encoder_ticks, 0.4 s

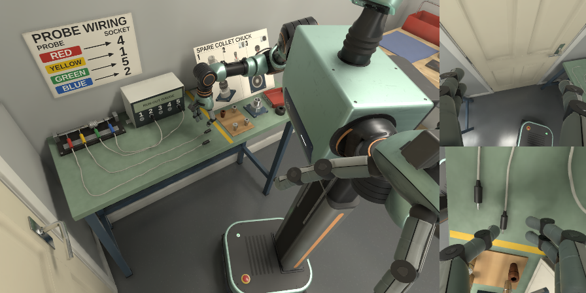R joints -17 46 122 44 -96 70, 336 -366 65, 0 1 -100, 67 -74 -1, 35, tips 0 -27 145, 12 25 146, -12 25 147. L joints 72 110 137 -66 101 -40, 284 385 614, 71 18 -68, 23 -97 -3, 126, tips 0 75 145, 12 -74 147, -12 -74 147. Torso joints 839. Base. Camera 421 481 883, -13 -64 -76, -99 12 6
1859,2575,3435,2554,956,2847,35,0,-27,145,12,25,146,-12,25,147,2866,3300,3605,1299,3199,1596,126,0,75,145,12,-74,147,-12,-74,147,839,0,0,2048

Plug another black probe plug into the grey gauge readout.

1833,2567,3454,2545,962,2972,35,0,-27,145,12,26,146,-12,25,147,2865,3302,3605,1299,3198,1596,126,0,75,145,12,-74,147,-12,-74,147,839,0,0,2048
